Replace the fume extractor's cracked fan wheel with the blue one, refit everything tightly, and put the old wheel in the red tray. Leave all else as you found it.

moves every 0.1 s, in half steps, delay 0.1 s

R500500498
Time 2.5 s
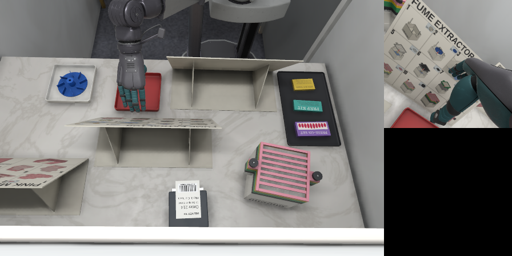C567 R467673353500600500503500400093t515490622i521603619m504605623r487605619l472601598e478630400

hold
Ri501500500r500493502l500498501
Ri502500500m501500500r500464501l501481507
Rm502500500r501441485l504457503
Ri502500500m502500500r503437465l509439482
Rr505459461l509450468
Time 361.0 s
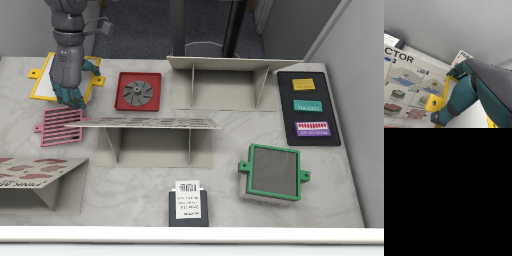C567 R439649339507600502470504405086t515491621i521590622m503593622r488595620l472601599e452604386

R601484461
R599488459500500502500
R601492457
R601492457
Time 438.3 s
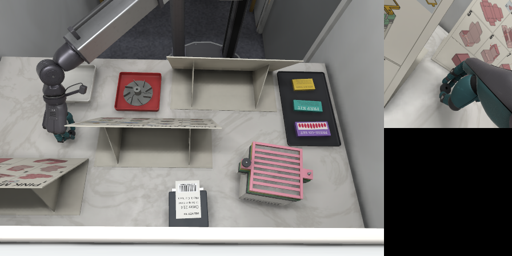C567 R399716338500600500487500401018t515531622i524564623m506566622r492529564l483531556e416661383

hold
hold
R502466498
R502432498
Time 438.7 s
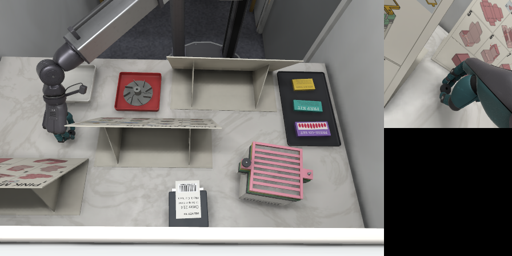C567 R399715338500600500487500401019t515531622i524564623m507566622r492529564l483531556e416661383

R506410500
R512400500
R518394501500498500500t503514495
R524398501
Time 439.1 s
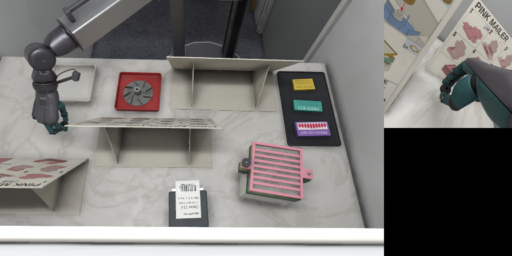C567 R401695338500600500487500401019t515531622i524564623m507566622r492529564l483531556e418646383

R536402503
R548406504
R560414506500498500500
R570424506
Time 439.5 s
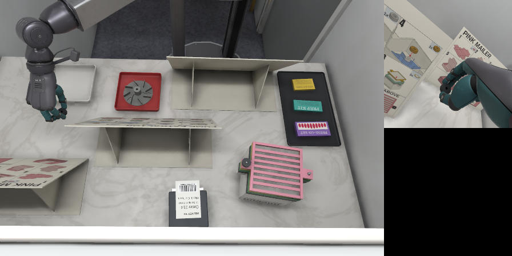C567 R409674339500600499488499401019t516531622i524564623m507566622r492529564l483531556e425627385

R582438507502498498500
R590448507502498498500
R596454501500496500500
R598460495
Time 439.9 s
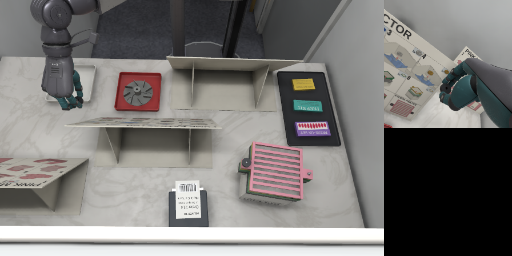C567 R427660341500600500490500401019t516531622i524564623m507566622r492529564l483531556e440615387

R598466487500496498500
R599470479
R599472473500496500500
R599476469500496500500
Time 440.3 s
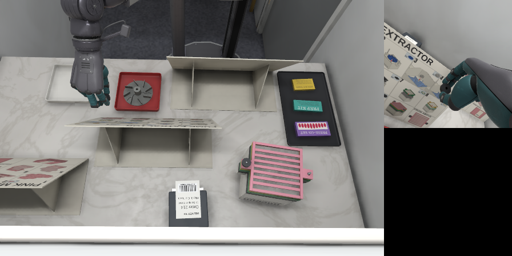C567 R449653338500600500492500400019t516531622i524564623m507566622r492529564l483531556e458608387

R599478463500496498500
R597482459500496498500
R596484455500496500500
R594486453500496500500t501513495m499494498
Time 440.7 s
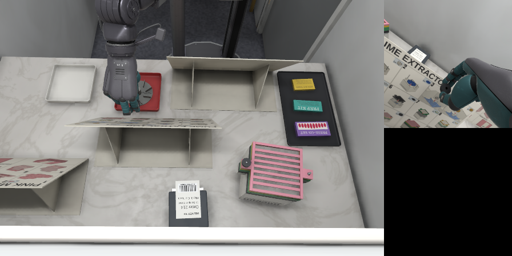C567 R470648330500600500495500400019t516531622i524564623m507566622r492529564l483531556e476604381

R596488453500496498500
R596492455500496498500
R593496457500494500500
R597500457500494500500
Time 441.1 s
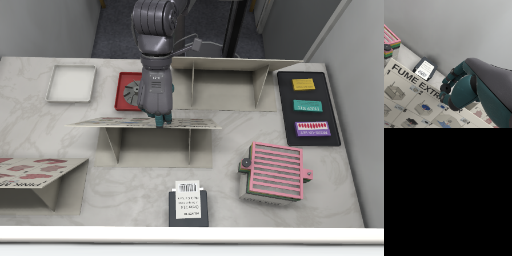C567 R491646320500600500498500400018t516531621i524564623m506566622r492529564l483531556e493602372

R599504459500494498500
R599508461498492498500
R597512465498492500500
R597514467500492500500
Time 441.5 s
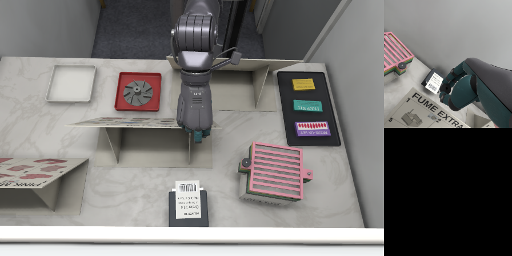C567 R513647312500600500503500400018t516531621i524564623m506566622r492529564l483531556e510602364

R597518469500492498500
R599522471500490498500
R599528473500490498500
R599530475498490500500t500513496
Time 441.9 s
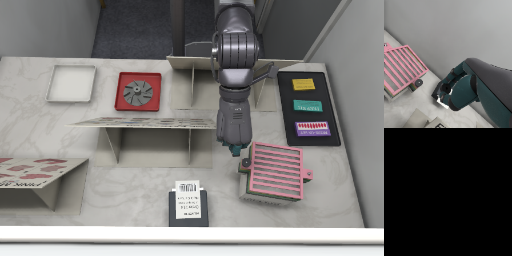C567 R535652305500600501510501400018t516531621i524564623m506566622r492529564l483531556e526605358

R597530477498490500500
R595532477500490498500
R597532477500490498500
R597532477500490498500
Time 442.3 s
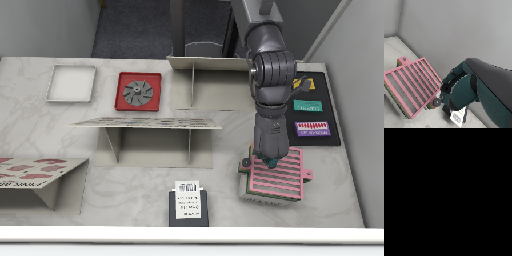C567 R556659300500600500517500401018t515531621i523564623m506566622r492529564l483531556e543611352

R597532477500490498500
R597530477498490500500
R593532477498490500500
R587532479500490498500
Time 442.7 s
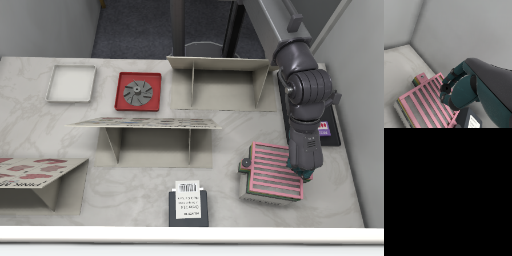C567 R578666296499600500524500403018t515531621i523564623m506566622r492529564l483531556e560617347

R569536484500492498500
R546540490
R520526495
hold
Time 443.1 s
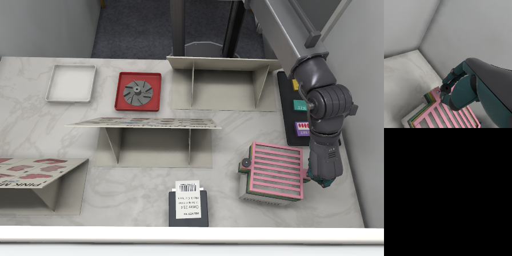C567 R591674292500600500529500404018t515531621i523564623m506566622r492529564l483531556e572624342

R496500500500498500500t502513496
hold
hold
hold
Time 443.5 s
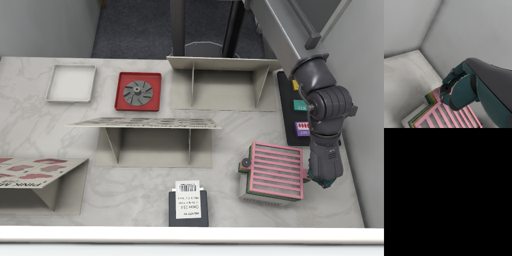C567 R591674292500600500530500404018t515531622i523564623m506566622r492529564l483531556e573625342

hold
hold
R496500500
hold
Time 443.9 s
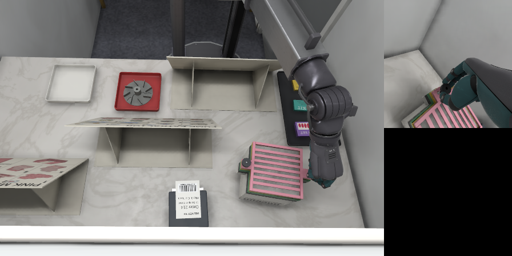C567 R591674292500600500530500404018t515531622i523564623m506566622r492529564l483531556e573625342

hold
hold
hold
hold
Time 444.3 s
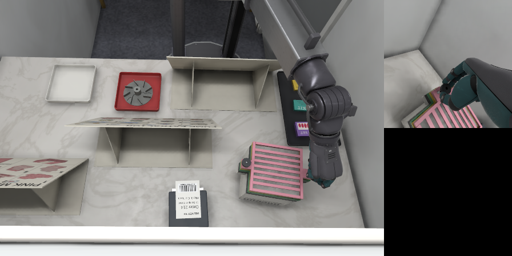C567 R591674293500600500530500404018t515531622i523564623m506566622r492529564l483531556e572625342

R498506504
R498514508
R500514506
R500510502
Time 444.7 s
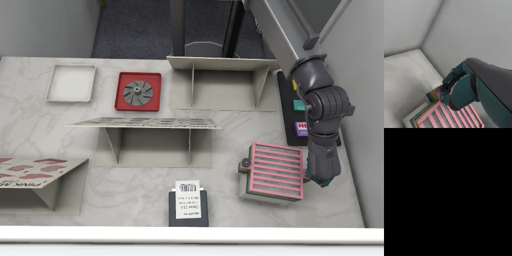C567 R591676294500600500530500404018t515531622i523564623m506566622r492529564l483531556e572626343

R498508500
R498508500
hold
hold
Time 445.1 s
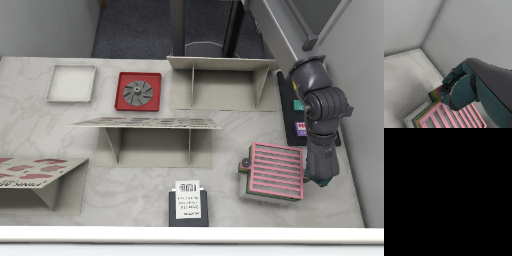C567 R591677294500600500530500404018t515531622i523564623m506566622r492529564l483531556e573628343

hold
R496502498
R498500496
hold
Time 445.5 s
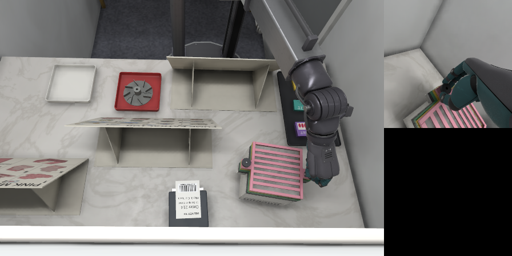C567 R591677294500600500530500404018t515531622i523564623m506566622r492529564l483531556e572628343

R500500500
R500498502
R500498504
R498500504
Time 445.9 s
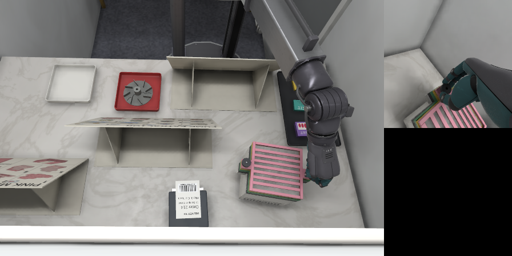C567 R591677294500600500530500404018t515531622i523564623m506566622r492529564l483531556e573628343

R494500504
R492500500
R492500498
R494500494
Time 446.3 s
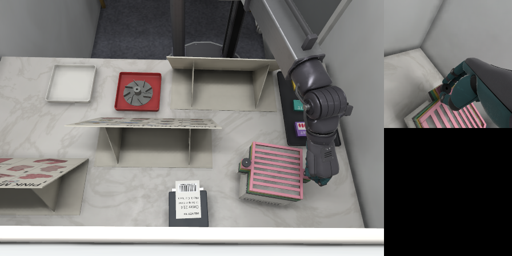C567 R591677294500600500530500404018t515531622i523564623m506566622r492529564l483531556e572628344

R496500494
R500500494
R504500494
R504500498
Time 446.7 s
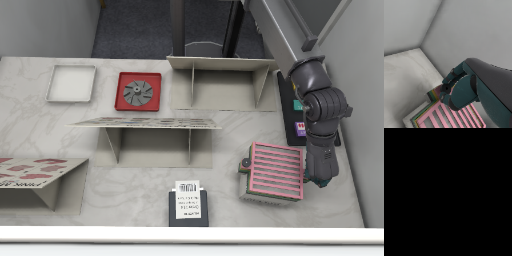C567 R591677293500600500530500404018t515531622i523564623m506566622r492529564l483531556e572628343

R504500502
R500502504
R494504504
R494504502
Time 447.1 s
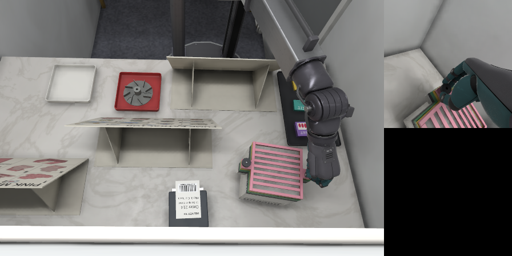C567 R591677294500600500530500404018t515532622i523564623m506566622r492529564l483531556e573628343

Rt502512496m500493498
hold
hold
hold
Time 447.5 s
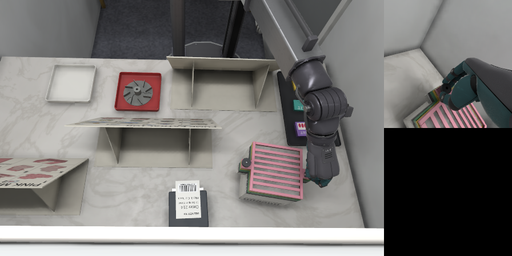C567 R591677294500600500530500404018t515532622i524564623m506566622r492529564l483531556e573628343

R498494500
R498486502
R498482500
R498480500
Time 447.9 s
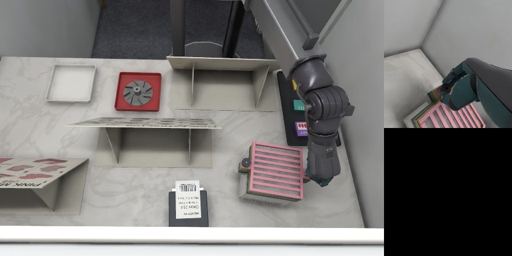C567 R591676294500600500530500404018t516531622i523564623m506566622r492529564l483531556e573627343

hold
R496496500
hold
hold
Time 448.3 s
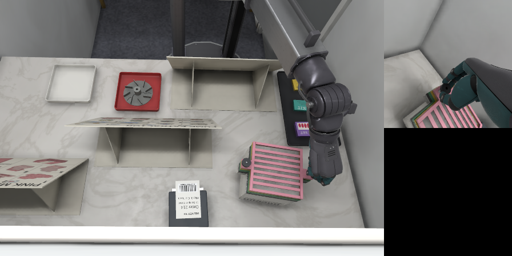C567 R591674294500600500530500404018t516531622i523564623m506566622r492529564l483531556e572625344

hold
hold
hold
R500510496
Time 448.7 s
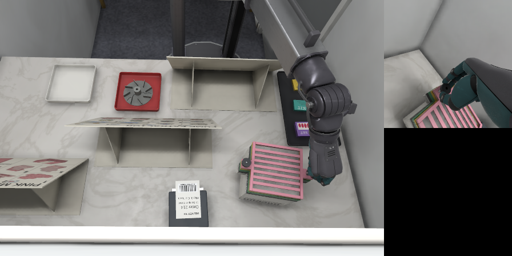C567 R591674294500600500530500404018t516531622i523564623m506566622r492529564l483531556e572625344

R500518494
R498516496
R498510498
R498508500t500511497
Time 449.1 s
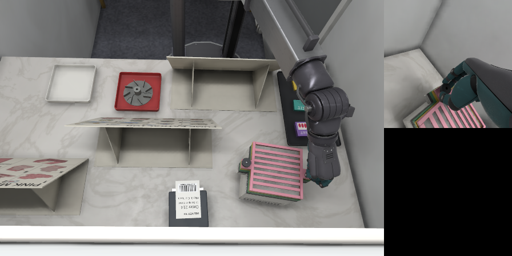C567 R591677293500600500530500404018t516531622i523564623m506566622r492529564l483531556e573627343

R498508500
hold
hold
Rt501513496m500495498
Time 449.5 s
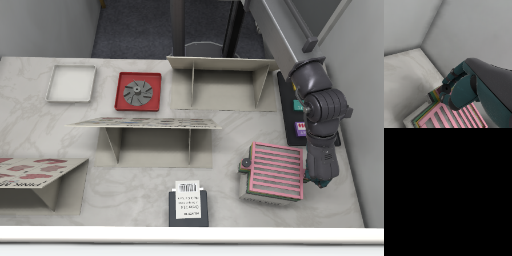C567 R591678293500600500530500404019t515531622i523563623m506565622r492529564l483531556e573628343

hold
hold
R498504500
R498508500
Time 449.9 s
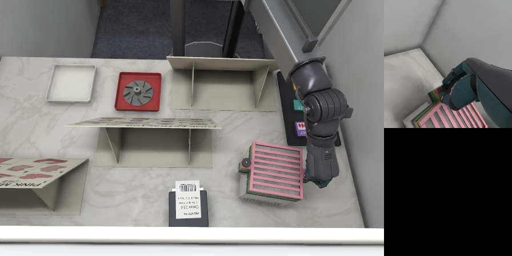C567 R591678293500600500530500404019t515531622i523563623m506565622r492529564l483531556e573628343

R498506498
hold
R498500500
hold
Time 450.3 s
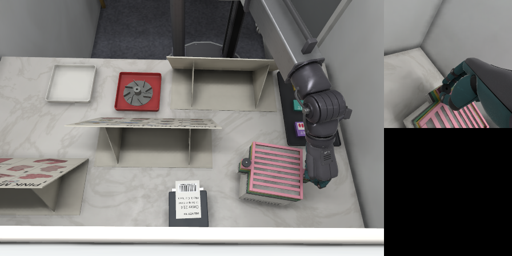C567 R591679293500600500530500404019t515531622i523563623m506565622r492529564l483531556e573629343

hold
R498500500500534500500
R498500500500562498500
R498500500498546500500
